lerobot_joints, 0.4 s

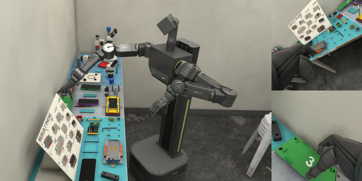R joints 90 31 -119 54 75 -35 67, 723 -280 74, 9 15 -98, 93 -38 3, 60, tips 8 -7 104, 17 29 61, 3 101 103, -12 102 97, -16 28 52. L joints 126 101 -119 138 75 -66 26, 386 323 206, 0 0 -100, -97 26 0, 81, tips 13 10 103, 18 -89 104, 3 -90 105, -11 -90 102, -24 -88 86. Torso joints 687. Base. Camera 1209 1214 1016, -52 -71 -48, -83 56 7
{"right_j1.pos": 89.9, "right_j2.pos": 31.1, "right_j3.pos": -118.9, "right_j4.pos": 54.5, "right_j5.pos": 74.8, "right_j6.pos": -35.3, "right_j7.pos": 67.0, "right_grip.pos": 75, "right_thumb_x.pos": 8.0, "right_thumb_y.pos": -7.4, "right_thumb_z.pos": 103.7, "right_index_x.pos": 17.0, "right_index_y.pos": 29.4, "right_index_z.pos": 60.5, "right_middle_x.pos": 3.0, "right_middle_y.pos": 101.3, "right_middle_z.pos": 103.1, "right_ring_x.pos": -12.2, "right_ring_y.pos": 101.5, "right_ring_z.pos": 97.4, "right_little_x.pos": -15.8, "right_little_y.pos": 28.5, "right_little_z.pos": 52.5, "left_j1.pos": 126.4, "left_j2.pos": 101.1, "left_j3.pos": -118.6, "left_j4.pos": 138.2, "left_j5.pos": 75.4, "left_j6.pos": -66.0, "left_j7.pos": 26.2, "left_grip.pos": 100, "left_thumb_x.pos": 12.6, "left_thumb_y.pos": 10.3, "left_thumb_z.pos": 103.3, "left_index_x.pos": 17.7, "left_index_y.pos": -89.1, "left_index_z.pos": 104.2, "left_middle_x.pos": 3.3, "left_middle_y.pos": -89.6, "left_middle_z.pos": 105.2, "left_ring_x.pos": -10.5, "left_ring_y.pos": -90.1, "left_ring_z.pos": 102.1, "left_little_x.pos": -23.6, "left_little_y.pos": -87.9, "left_little_z.pos": 85.7, "t1.pos": 687.2, "forward.pos": 0.0, "left.pos": 0.0, "turn_left.pos": 0.0}

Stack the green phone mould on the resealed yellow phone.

{"right_j1.pos": 85.9, "right_j2.pos": 28.6, "right_j3.pos": -121.4, "right_j4.pos": 51.0, "right_j5.pos": 73.5, "right_j6.pos": -30.9, "right_j7.pos": 70.1, "right_grip.pos": 74, "right_thumb_x.pos": 8.7, "right_thumb_y.pos": -7.0, "right_thumb_z.pos": 104.0, "right_index_x.pos": 17.0, "right_index_y.pos": 29.4, "right_index_z.pos": 60.4, "right_middle_x.pos": 3.1, "right_middle_y.pos": 101.6, "right_middle_z.pos": 104.0, "right_ring_x.pos": -12.2, "right_ring_y.pos": 101.7, "right_ring_z.pos": 97.3, "right_little_x.pos": -15.9, "right_little_y.pos": 28.5, "right_little_z.pos": 52.5, "left_j1.pos": 126.4, "left_j2.pos": 101.0, "left_j3.pos": -118.6, "left_j4.pos": 138.2, "left_j5.pos": 75.4, "left_j6.pos": -66.0, "left_j7.pos": 26.2, "left_grip.pos": 100, "left_thumb_x.pos": 12.6, "left_thumb_y.pos": 10.3, "left_thumb_z.pos": 103.3, "left_index_x.pos": 17.7, "left_index_y.pos": -89.1, "left_index_z.pos": 104.2, "left_middle_x.pos": 3.3, "left_middle_y.pos": -89.6, "left_middle_z.pos": 105.2, "left_ring_x.pos": -10.5, "left_ring_y.pos": -90.1, "left_ring_z.pos": 102.1, "left_little_x.pos": -23.6, "left_little_y.pos": -87.9, "left_little_z.pos": 85.7, "t1.pos": 687.0, "forward.pos": 0.0, "left.pos": -0.1, "turn_left.pos": 0.0}
